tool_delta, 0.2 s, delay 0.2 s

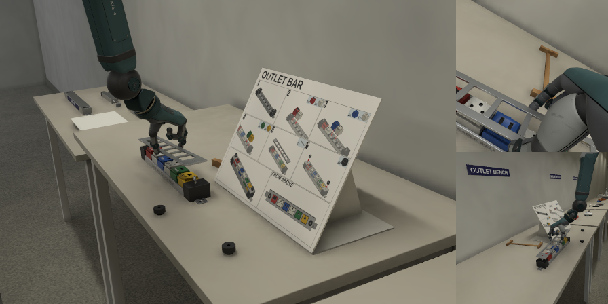R -175 414 1275, -13 96 26, 89 0 45, 31, tips 15 14 124, 14 77 125, 6 45 63. Base. Camera 1343, -2 32 95, 100 6 0

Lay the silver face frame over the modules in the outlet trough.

R498500505500500500485t502527494i504473493m500500500 B500500500
